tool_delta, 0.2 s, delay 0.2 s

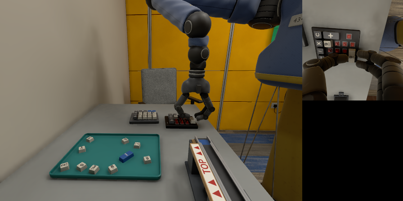R 178 250 560, 0 100 0, 100 0 -3, 21, tips 0 -23 159, 15 20 160, -15 20 160. Base. Camera 286, 0 29 96, 100 1 0

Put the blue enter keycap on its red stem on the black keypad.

R500500497500500500504t500499499i500503500m500503500 B500500500
